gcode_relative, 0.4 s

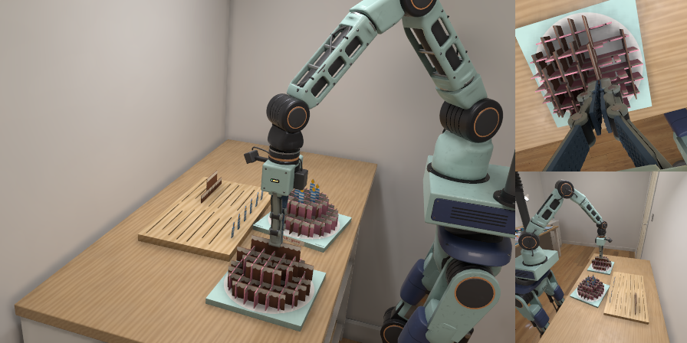R 411 328 125, 1 0 -100, -8 -100 0, 1. Base. Camera 212 1281 669, 24 -90 -37, -96 -28 6

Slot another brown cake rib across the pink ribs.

G91 G1 X0.0 Y-0.1 Z-9.6 A0.0 B0.0 C0.0 S0.0
